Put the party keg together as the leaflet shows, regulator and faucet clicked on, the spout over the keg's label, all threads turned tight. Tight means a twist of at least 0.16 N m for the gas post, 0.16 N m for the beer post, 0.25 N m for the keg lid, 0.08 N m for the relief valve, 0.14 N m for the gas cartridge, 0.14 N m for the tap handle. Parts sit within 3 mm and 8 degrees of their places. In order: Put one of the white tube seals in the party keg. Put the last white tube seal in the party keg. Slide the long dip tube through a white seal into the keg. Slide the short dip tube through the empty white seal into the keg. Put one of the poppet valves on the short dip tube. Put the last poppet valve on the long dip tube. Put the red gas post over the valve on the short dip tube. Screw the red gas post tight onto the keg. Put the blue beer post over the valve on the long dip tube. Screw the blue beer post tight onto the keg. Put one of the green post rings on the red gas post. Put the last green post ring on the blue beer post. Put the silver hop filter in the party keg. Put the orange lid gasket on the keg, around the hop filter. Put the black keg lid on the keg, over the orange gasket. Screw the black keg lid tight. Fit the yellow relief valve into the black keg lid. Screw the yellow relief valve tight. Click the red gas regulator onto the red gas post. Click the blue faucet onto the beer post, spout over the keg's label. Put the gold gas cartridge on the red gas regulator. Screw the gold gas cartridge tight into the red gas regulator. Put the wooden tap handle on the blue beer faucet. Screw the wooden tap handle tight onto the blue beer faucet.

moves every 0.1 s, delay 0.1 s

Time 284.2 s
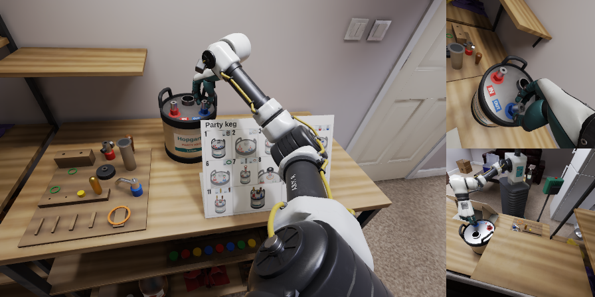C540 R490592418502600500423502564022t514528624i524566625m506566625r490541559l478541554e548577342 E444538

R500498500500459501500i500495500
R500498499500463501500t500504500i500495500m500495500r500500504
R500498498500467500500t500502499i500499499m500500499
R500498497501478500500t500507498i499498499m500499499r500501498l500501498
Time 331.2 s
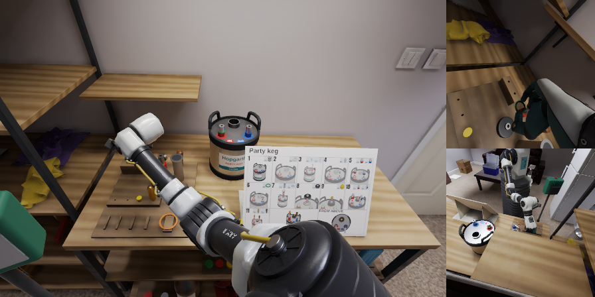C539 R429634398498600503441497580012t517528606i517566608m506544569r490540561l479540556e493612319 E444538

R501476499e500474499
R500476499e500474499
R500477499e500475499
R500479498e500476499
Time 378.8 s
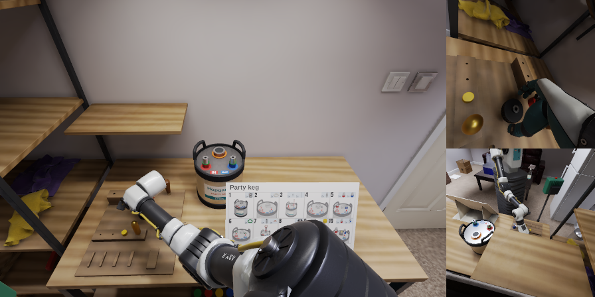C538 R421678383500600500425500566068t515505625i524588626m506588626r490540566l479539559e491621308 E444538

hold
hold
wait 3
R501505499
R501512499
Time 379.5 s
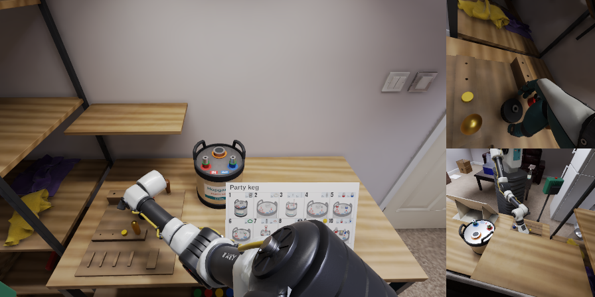C538 R422678384500600500425500566068t515505625i524588626m506588626r490540566l479539559e491620308 E444538

R500516499
R499515499
R500509498
hold
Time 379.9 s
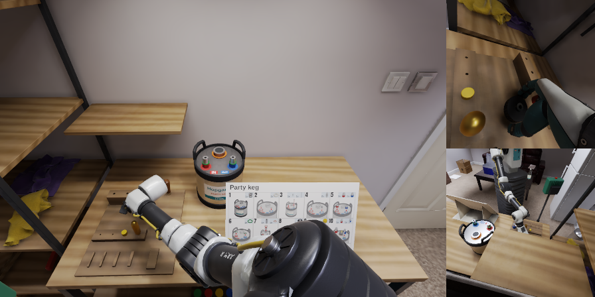C538 R422684384500600500425500566068t515505625i524588626m506588626r490540566l479539559e490620308 E444538

hold
Rt500504500i500495500m500494500
Rt500510500i500488500m500488500
Rm500488500
Rt500510500i500495500m500494500
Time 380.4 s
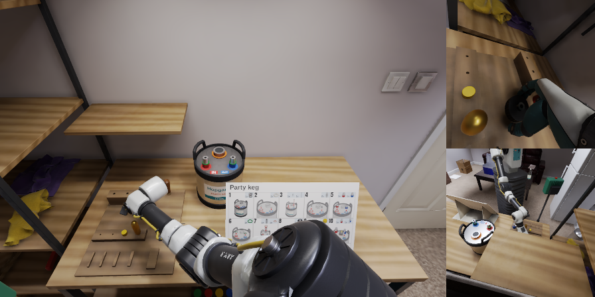C538 R422684384500600500425500566059t515509625i524583626m506583626r490540566l479539559e490620308 E444538

R500498499t500500499m500499499
Rt501504500i499498500m500498499r500500499l500500499
Rt501507499i499495499m500496498r500500497l501500497
Ri499496499m500496499
Rt500510499i500495499m500495499r500500497
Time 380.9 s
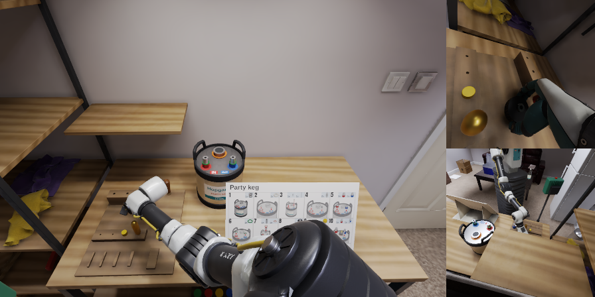C538 R422684384500600500425500566053t515511625i524579626m506579625r491540565l479539558e490620308 E444538

Rr500500497l500500497
hold
Ri499495500r500500497
R501491498r499500497l500501498
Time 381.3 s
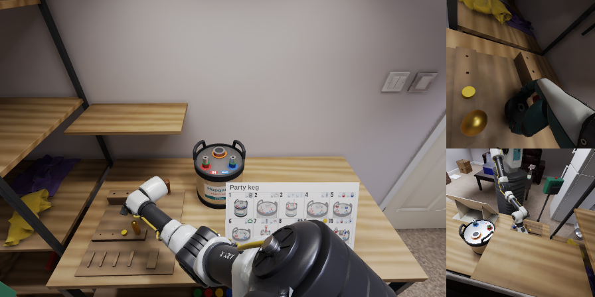C538 R422684384500600500425500566052t515511624i524578625m506578625r491540561l479539555e490620308 E444538

R503478498
R510462499500498500500
R519451499500496500500r500501498l500501498
R528447500500494500500
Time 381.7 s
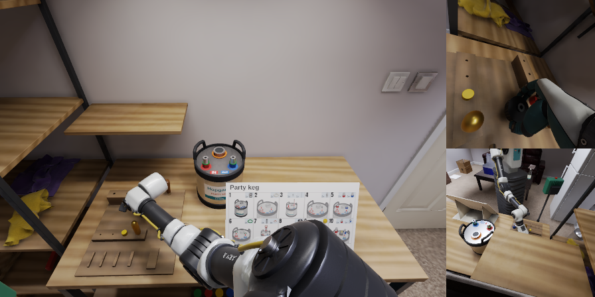C538 R423678384500600500424500566052t515511624i524578626m506578625r490540558l479540553e493621308 E444538

R534447501500493500500
R537448505499492500500r500502499l500501499
R539450509499492500500
R540452513499493500500
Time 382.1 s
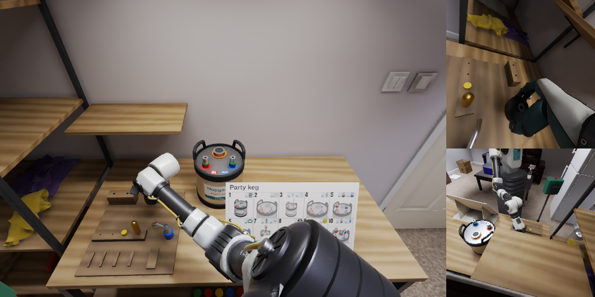C538 R434659385500600500419500559052t515511624i524578626m506578625r490541556l478541551e507623313 E444538

R542455515499493500500
R543456518500493500500
R544458520500493500500
R543460523500494500500
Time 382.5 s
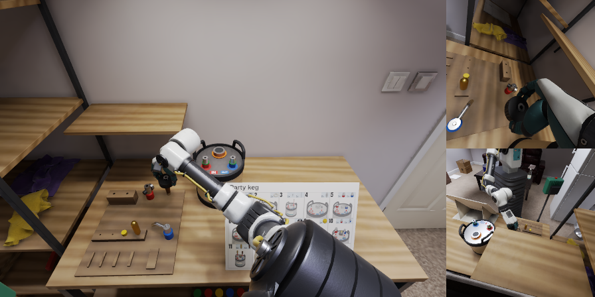C538 R450642391500600500414500551052t515511624i524578626m506578625r490542556l478542551e526614325 E444538

R543463526500494500500
R543466528500494500500
R544469530500494500500
R545472533500494500500
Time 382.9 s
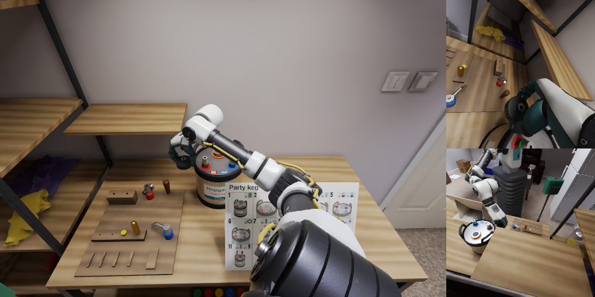C538 R466628401500600500410500544052t515511624i524578626m506578625r490542556l478542551e544596336 E444538

R545477535500494500500
R545484537
R545494538500498500500
R538508533500499500500
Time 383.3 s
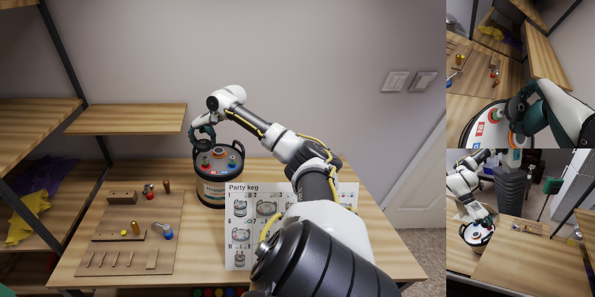C538 R483620415500600500407500537052t515511624i524578626m506578625r490542556l478542551e550582341 E444538

R528522524
R516529513
R507527505
R501518499
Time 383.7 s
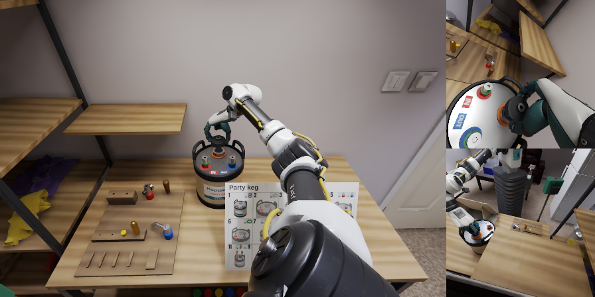C538 R495626425499600500407499536052t515511624i524578626m506578625r490542556l478542551e542583342 E444538

hold
R500500497
hold
hold
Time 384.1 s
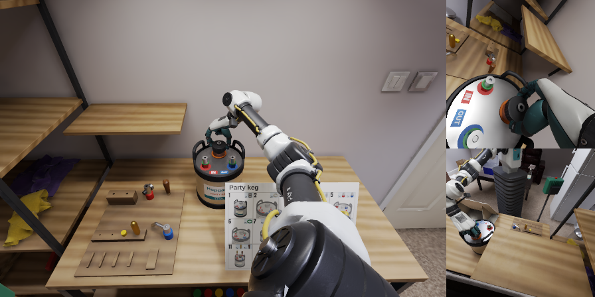C538 R496632426500600500407500536052t515511624i524578626m506578625r490542556l478542551e541585342 E444538

hold
hold
R500498497
hold
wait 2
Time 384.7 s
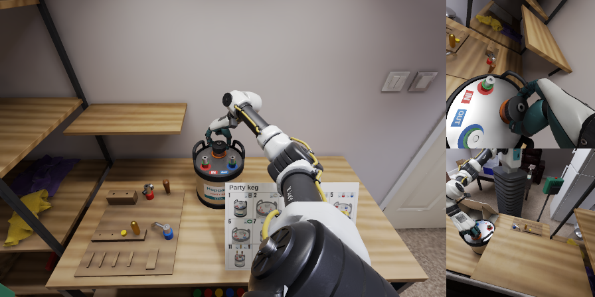C538 R496632426500600500407500536052t515511624i524578626m506578625r490542556l478542551e541585342 E444538

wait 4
R499500498499500500500
R499502498
R498504498499500501500
R499503499
hold
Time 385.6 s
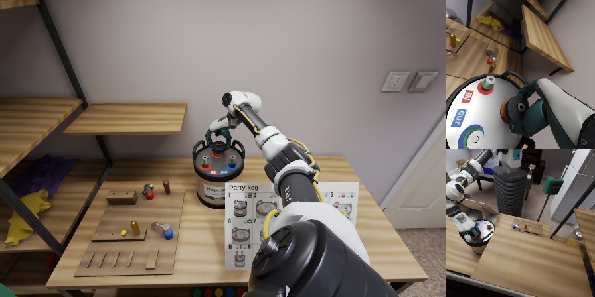C538 R495633426500600499407500536052t515511624i524578626m506578625r490542556l478542551e539586342 E444538

R500499498
R500500497
R500501497
R500502498
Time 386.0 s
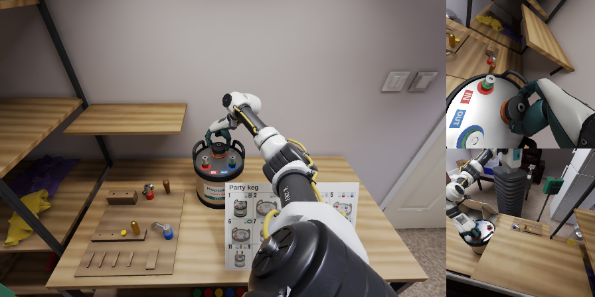C538 R495634426499600499407500536052t515511624i524578626m506578625r490542556l478542551e538586342 E444538

R500503498
R500503498t499509499i500495499m500496500r500501500
R500502497
R500502497
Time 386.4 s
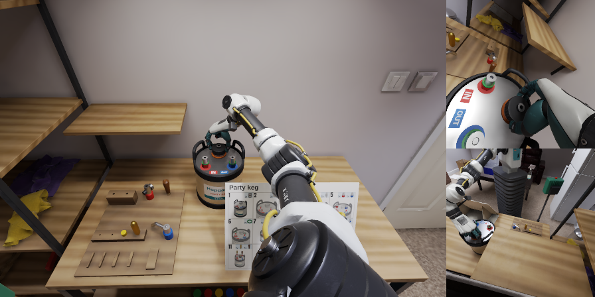C538 R495636426499600499407500536052t514511624i524578625m506578625r490543556l478542551e538587342 E444538

R500501497
hold
hold
R501499498500514499500t501510500i500494500m500495499
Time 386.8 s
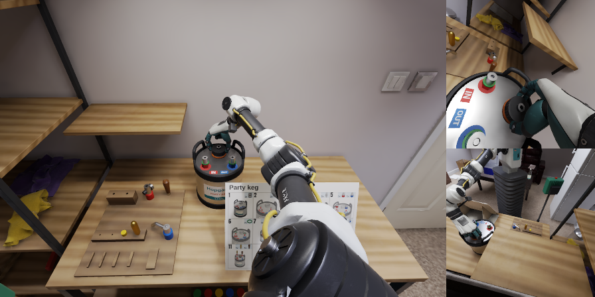C538 R495637426499600499407499536052t513511624i524578625m506578626r490543556l478542551e538587342 E444538

R501500498499528499500
R501499498500536499500t502511500
R501499498500537500500i499494499
R501499498500538500500
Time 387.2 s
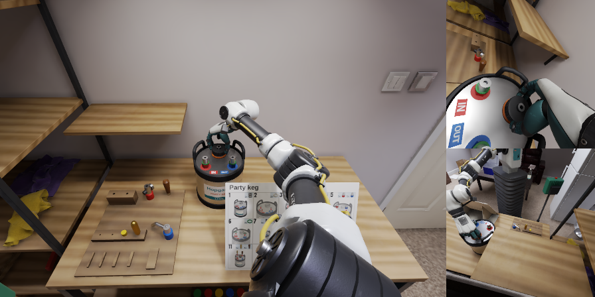C538 R495637426500600498420501560051t513512624i525578626m506578626r490543556l478542551e546589339 E444538

R500500498500539500500
R500500497500544499500
R500500497500549499500
R500500498500554499500
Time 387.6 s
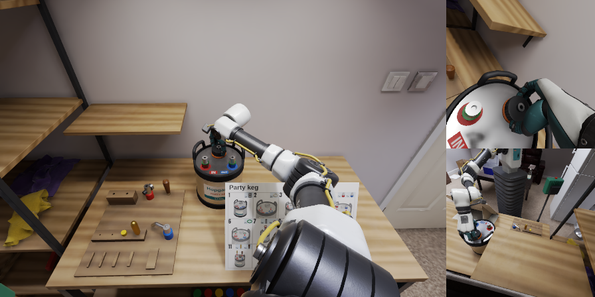C538 R495637426499600499461501592051t514512625i525579625m506579626r490543556l478542551e549593336 E444538

R500500498500558499500
R501500498499560499500
R500500498499561499500
R500500497499555498500
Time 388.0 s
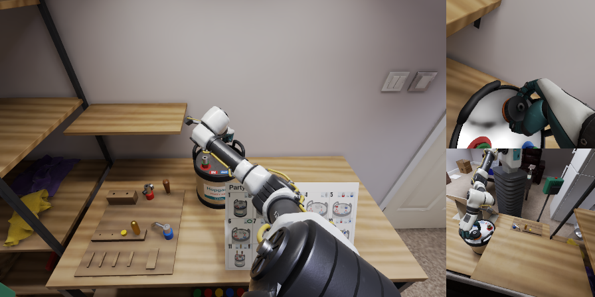C538 R496637426498600499533501595051t515512625i525578625m506578626r490543556l478542551e529604334 E444538

R500499497499545498500
R500499497499536499500
R500500497499532499500t502509499i499495499
R500499497500515499500t501504500i499498500m500498500
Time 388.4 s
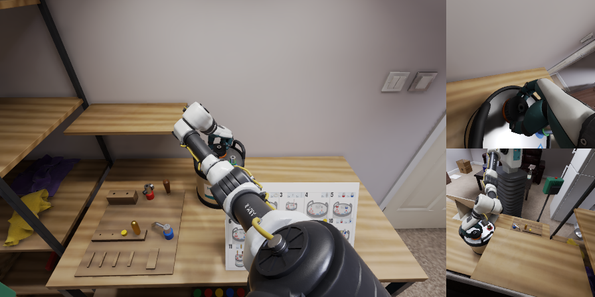C538 R496637426499600499582502557051t514511625i525578625m506578625r490543556l478542551e506598337 E444538

R500499497500492500500t501500500i500501500m500501500
R500499498500474500500t500497500i500502500m500502500
R500499498500467500500t500495500i501504500m500505500
R501498499500458501500i500504500
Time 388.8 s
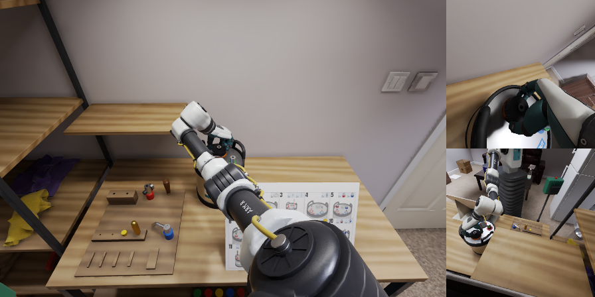C538 R496638426499600499582502557054t515510625i525580625m506579626r490543556l478542551e506598336 E444538

R500498499500448501500t500499500i500504500m500504500
R500497499501440501500i499503500m500503500r500500503l500499501
R499497498501437501500r500499504l501498505
R499496498500440502500r500498507l500498504
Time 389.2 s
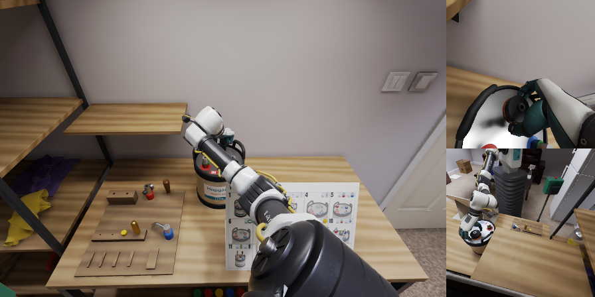C538 R496638426500600498532502595062t514507625i525584625m506584626r490543556l478542551e529604334 E444538

R499496498500445502500l501499506
R499496499501451502500r499500503
R499497499501456502500r500500502l501500504
R499497500500459501500r500500502l500500502
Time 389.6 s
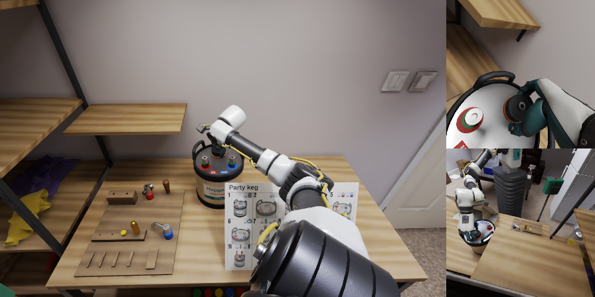C538 R495638426500600498460502592062t514508625i524585625m506585626r490541563l479539557e549593336 E444538

R500497500500462501500
R499497499500466501500r500499501
R499498498500470501500r500499501
R499498498501473501500
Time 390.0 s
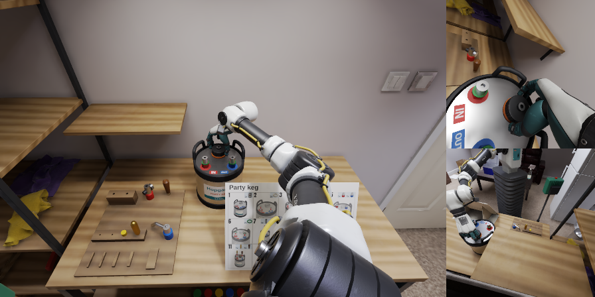C538 R495638426500600498420501560062t514508625i524585625m506585626r490541565l478539559e546589339 E444538

R500498498501473501500
R500498498501476500500t501506500i500494501m500493500
R500497496501484499500t501511500m500489500
R501497495t500511500i500495500m500495500
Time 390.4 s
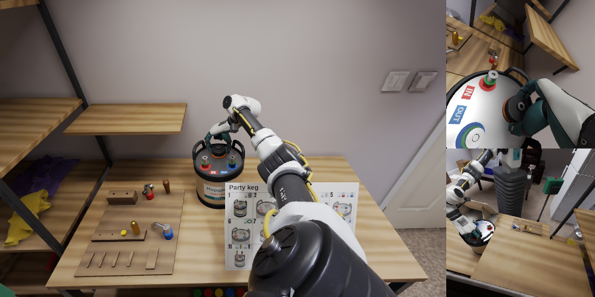C538 R495638426499600499404499530060t515508625i524584625m506584626r490540566l478539559e533586343 E444538

Rt500499500i500495500m500495500
R502497496501500500500t500501500i500497500m500497499
Rt501505499i499495499m500493498r500500498l500500499
Rt501511499i499494499m500493498r500500497l501500497
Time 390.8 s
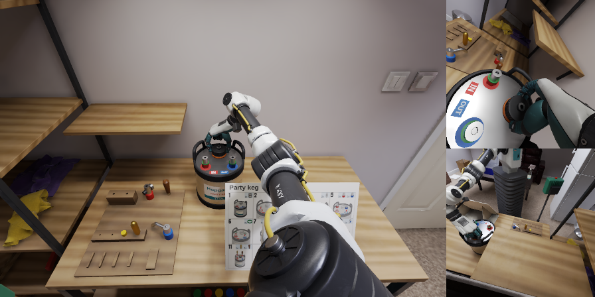C538 R495637426500600500403500524053t514511625i524580626m506579626r490540566l478539559e532586344 E444538

Rt501510499
R502497497500507499500r500500497
R502497497500517499500r500500497l501500498
R502497497500526499500l500500498
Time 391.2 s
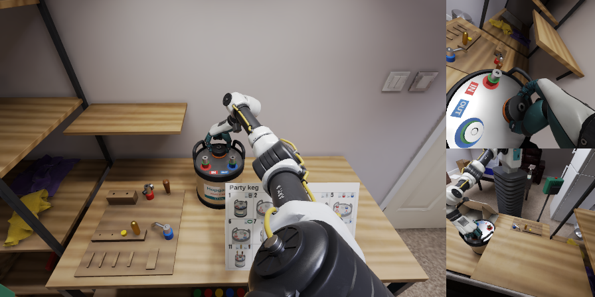C538 R495638426500600500403500525051t514512624i524579625m506578626r490540563l479539556e533586343 E444538

R502497496500529500500r500500497l500500498
R502497496500530500500l500500498
R501498496500533500500t502508499r500501497l500501498
R501497497500537500500
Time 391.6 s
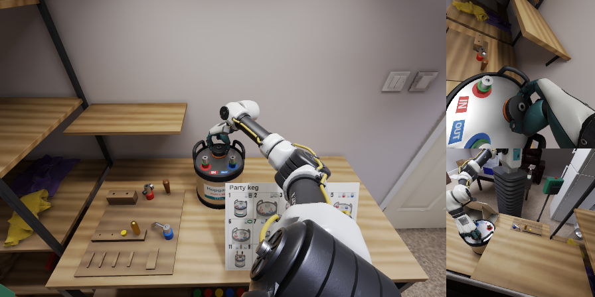C538 R496638425500600499418501557051t514513624i524580626m506579626r490540559l479540554e547588339 E444538

R500497496501539500500
R500497496501543500500r499501499l500501498
R500498496500547500500
R500498497500552500500
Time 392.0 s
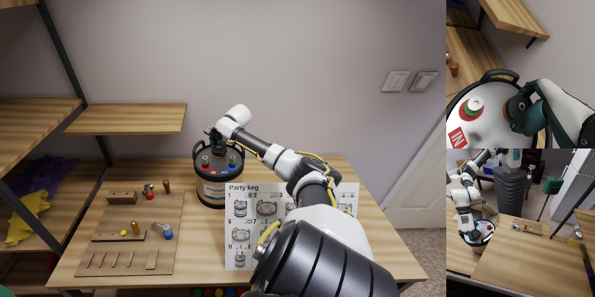C538 R495638425500600500455501589051t514514624i524581626m506580626r490541557l479541552e551592335 E444538

R500498497500558500500i499493499m500492498r500501499
R500498498500562500500
R499498498500564500500
R498497497499559499500
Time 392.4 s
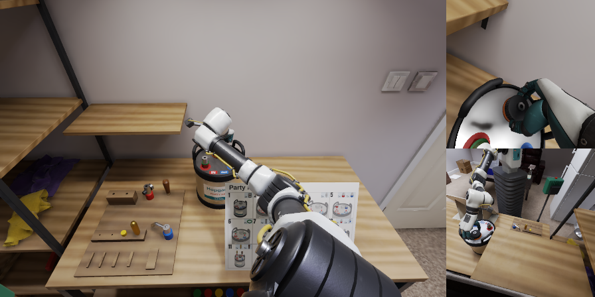C538 R496638426499600499526501597051t516513624i524580625m506579625r490542556l478541551e532604333 E444538

R498497497500549499500
R499497497500538499500
R499497497500533499500
Rt501504500i500497500m500497500
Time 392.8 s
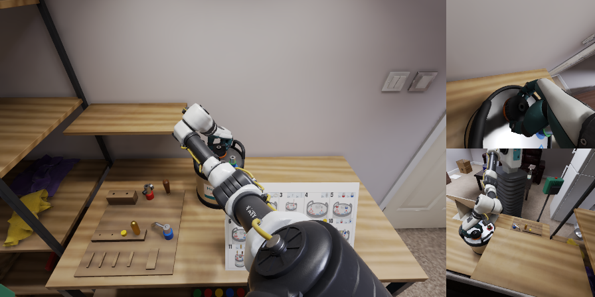C538 R496638426499600499580501560051t515512624i524579625m506578625r490542556l478541551e507600335 E444538

R499496497500498500500t501500500i500500501m500500501
R499497497501478500500t500498500i500502500m500502500
R500497497501469500500t500495500i500503500m500503500
R501497498501461500500t499495500i500503499m500503499
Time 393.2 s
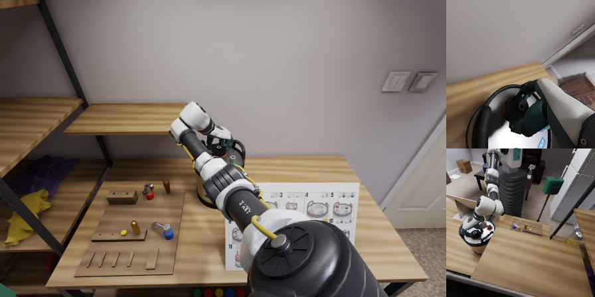C538 R496638425499600499583501555054t515512624i524582626m506580626r490542556l478541551e505599336 E444538

R501497499500451501500
R502497498500443500500m500503500
R502496498500438500500t501500500i500501500r500498503l501498502
R501496497500439501500t500501500r500498506l500498505
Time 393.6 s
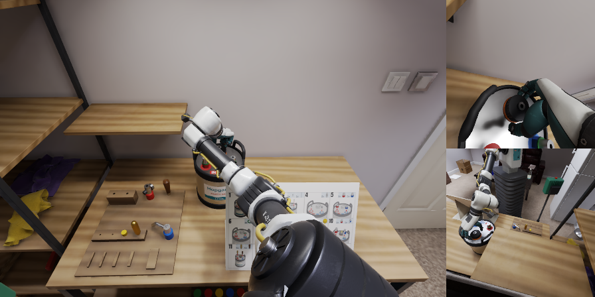C538 R496638425500600499537501593062t515507624i524585625m506584625r490542556l478541551e528605333 E444538

R500496498500443501500r500499505l500499504
R500497498500449501500r500500503l500499503
R500497499501454501500r500500502
R500497500500459501500r500500502l501500502
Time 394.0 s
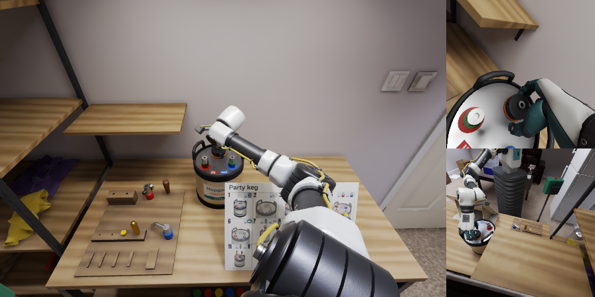C538 R495637425501600499462501593063t515508624i524586625m506586626r490540562l478539555e550593335 E444538

R501497500500462501500t500503500i500496500m501500499r500500504l501500504
R501497500500464501500t500502500m501499499
R501498500500467501500t500506500m501497499r500500501l500500501
R500499499500469500500t501509500i499495500m500495500r500500497l500500498
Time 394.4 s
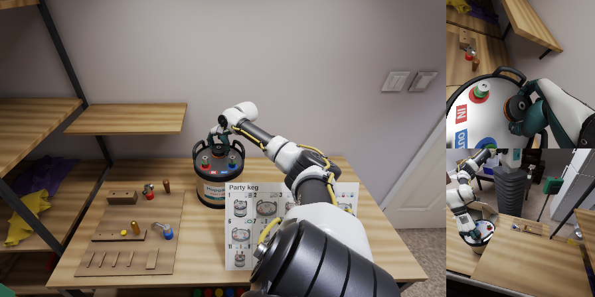C538 R496637425501600500422501562061t515510624i524585625m506586625r490540565l479539559e549587338 E444538

R500498498501470500500t501510500i499495500r500500497l501500497
Rt500509499i499493500m500494500r500500497l501501497
R500498497500502500500t500508499i500492500r500500497
R501498496500520500500m500494499l500500498
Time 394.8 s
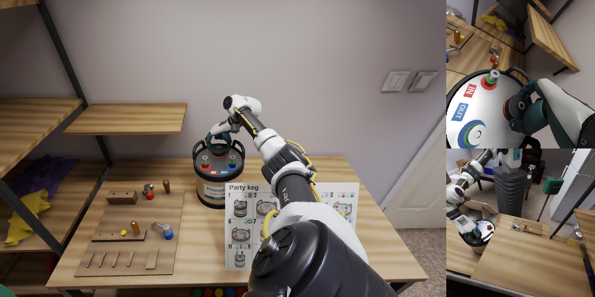C538 R496637425500600500405500530052t516515624i523583625m506583625r490540563l479539556e537587342 E444538

R501498496500529500500t501510499r500500497l500500498
R501498496500532500500l500500498
R500498497500535500500t503509499r500501497l500501498
R500498497500537500500
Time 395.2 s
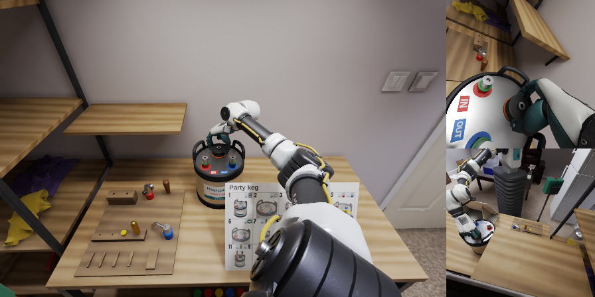C538 R496637425500600499418500558052t514515624i524582625m506582625r490540559l479540554e548588339 E444538

R500498497500539500500
R500498497500543500500r500501498l500501498
R500498497500547500500
R500498498500553499500
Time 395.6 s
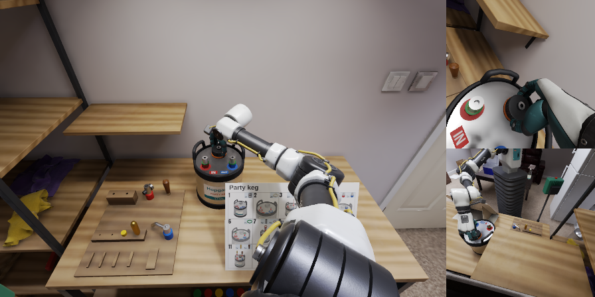C538 R496637425500600499457501590052t515516624i524582625m506583625r490541557l479541552e552591335 E444538

R500498498500558499500r499502499
R500498499500562499500
R500498499500564499500
R499498498500558499500
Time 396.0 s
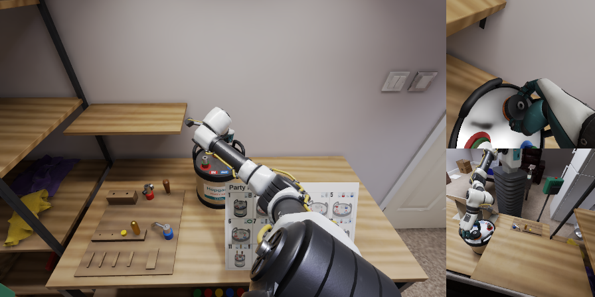C538 R496637425498600499528501596052t517515624i524582625m506581625r490543556l478541551e532604333 E444538

R499498498500547499500t499510499i499495500m500497500l500501500
R500498498500538499500
R501498498500533499500t500509500i499496500m500498500
R501498498500514499500t501504500i500498500m500499500
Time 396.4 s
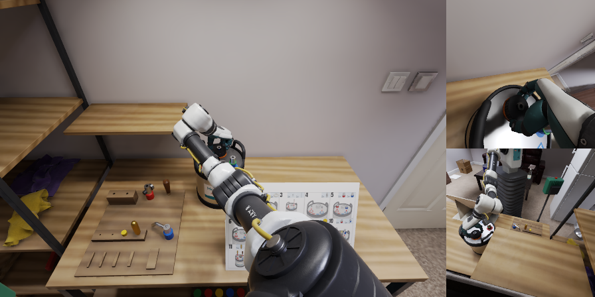C538 R496637425499600500582501558052t515514624i524581625m506581625r490543556l478542551e507600336 E444538

R501498498500489500500t501500500i500501500m500501500l500499500
R502498498500471500500t501497500i500503500m500502500
R502498498500464500500t500495500i500504500m500504500
R502498498500454500500t500496500
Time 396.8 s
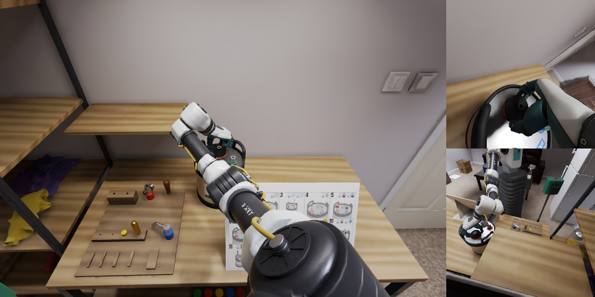C538 R496637425499600500577501564056t516512624i524583626m506582625r490543556l477541551e512602335 E444538

R501498498500444500500t500497500m500502500r500499501l501500501
R500498498500438500500r500498504l501499504
R499497498500438501500t499499500r500499503l501499503
R499497498500442501500r500498506l501498506
